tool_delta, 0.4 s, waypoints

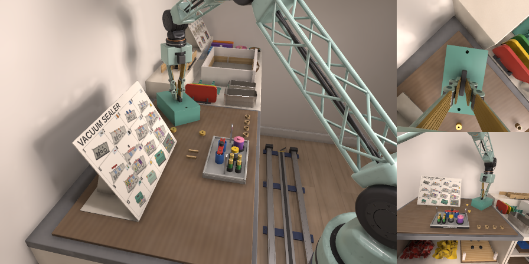R -89 558 1185, 0 100 0, 88 0 48, 15. Base. Camera 674, 1 55 84, 100 -2 0

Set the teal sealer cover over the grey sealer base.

R500500496500501501485
